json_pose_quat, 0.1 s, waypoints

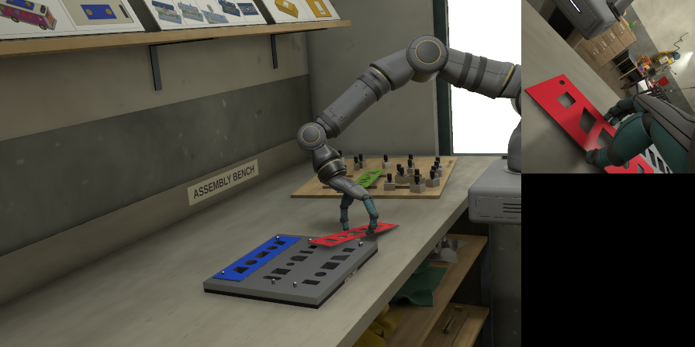R 375 307 25, -2 12 -99, -97 23 4, 50, tips 13 8 105, 18 70 105, 3 71 105. Base. Camera -128 1472 433, 52 -83 -21, -85 -51 -10
{"arm": {"position": [0.375, 0.307, 0.025], "rotation": [0.030, -0.619, 0.783, 0.052], "gripper": 0.050, "thumb": [0.013, 0.008, 0.105], "index": [0.018, 0.070, 0.105], "middle": [0.003, 0.071, 0.105]}, "base": [0.000, 0.000, 0.000]}

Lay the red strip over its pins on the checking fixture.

{"arm": {"position": [0.375, 0.307, 0.024], "rotation": [0.030, -0.620, 0.783, 0.048], "gripper": 0.031, "thumb": [0.013, 0.016, 0.105], "index": [0.018, 0.067, 0.105], "middle": [0.003, 0.068, 0.105]}, "base": [0.000, -0.001, 0.000]}
